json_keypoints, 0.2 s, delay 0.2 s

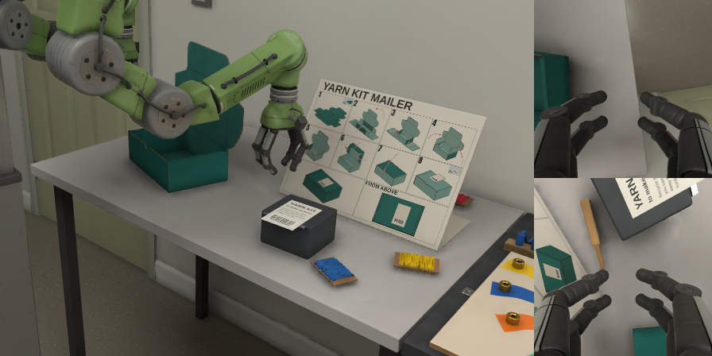R 476 -227 123, 0 0 -100, -97 23 0, 33, tips 18 -25 147, 18 24 146, -18 24 147, -18 -24 146. L 443 388 153, -2 1 -100, 3 100 1, 40, tips 18 28 146, 18 -28 146, -18 -28 146, -18 28 146. Base. Camera -425 -1139 642, 63 67 -40, 74 -67 5
{"right": {"points": [476.1, -226.9, 242.7, 501.7, -232.6, 122.6, 450.2, -220.5, 122.7], "thumb": [18.3, -24.6, 146.6], "index": [18.4, 24.2, 146.4], "middle": [-18.4, 24.0, 146.7], "ring": [-18.4, -23.8, 146.2]}, "left": {"points": [444.9, 387.2, 272.8, 443.8, 418.1, 153.0, 442.1, 358.0, 152.6], "thumb": [18.5, 28.1, 146.2], "index": [18.4, -28.0, 146.3], "middle": [-18.4, -27.8, 146.3], "ring": [-18.4, 28.1, 146.1]}, "base": [0.0, 0.0, 0.000]}

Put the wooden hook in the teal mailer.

{"right": {"points": [476.1, -226.6, 242.6, 501.7, -232.4, 122.6, 450.3, -220.3, 122.7], "thumb": [18.3, -24.0, 147.1], "index": [18.4, 24.6, 146.5], "middle": [-18.4, 24.2, 146.5], "ring": [-18.4, -24.2, 146.3]}, "left": {"points": [444.8, 387.7, 272.7, 443.8, 418.3, 152.8, 442.2, 358.4, 152.5], "thumb": [18.5, 27.2, 146.0], "index": [18.4, -28.3, 146.2], "middle": [-18.4, -27.9, 146.3], "ring": [-18.4, 28.3, 146.1]}, "base": [38.3, -47.9, 0.041]}
